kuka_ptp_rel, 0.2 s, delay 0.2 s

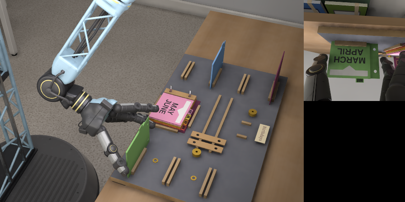R joints 2 91 -19 120 -7 -88 -71, 582 -188 78, 83 -9 -55, 11 99 0, 152, tips 0 -93 176, 30 125 157, 0 91 178, -30 124 157. Torso joints 851. Camera 867 -978 1002, -21 71 -67, 96 28 -1

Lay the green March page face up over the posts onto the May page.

GRIP(150.3)
SET_thumb({thumb_x 0.0, thumb_y 3.6, thumb_z 0.1})
SET_middle({middle_x 0.0, middle_y -2.5, middle_z 0.0})
